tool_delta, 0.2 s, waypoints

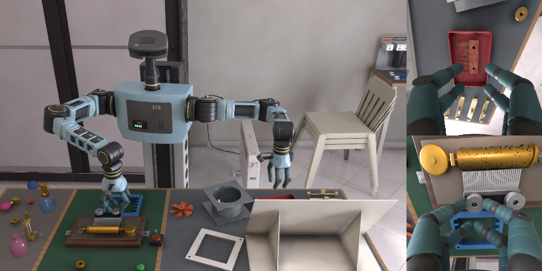R -311 851 1123, 0 100 0, -100 0 3, 21, tips 19 -18 130, 19 19 131, -19 5 126, -19 -6 126. L 288 813 1230, 0 100 0, -19 0 98, 31, tips 19 23 131, 19 -24 131, -19 -23 131, -19 23 131. Base. Camera 1733, 0 45 89, 100 0 0

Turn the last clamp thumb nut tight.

R506486500500501599485t500512496i500481493m500496499r500504499 L500500500500500501499t500500500i500500500m500499500r500499500 B500500500
